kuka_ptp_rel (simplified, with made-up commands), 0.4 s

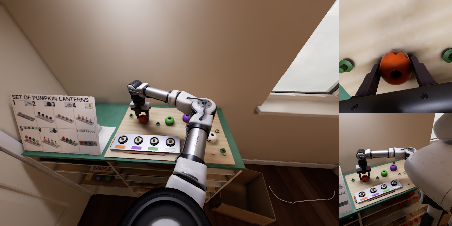R joints 33 93 -92 89 -88 88 -104, 791 114 917, 1 -1 -100, -33 -94 1, 57. Torso joints 652. Base. Camera 253 -8 1448, 73 -7 -68, -9 -100 0

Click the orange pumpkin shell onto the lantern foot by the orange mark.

PTP_REL {A1 0.13, A2 1.95, A3 3.57, A4 1.42, A5 1.95, A6 3.45, A7 -3.53}
GRIP(47.5)
SET_torso({t1 0.9})
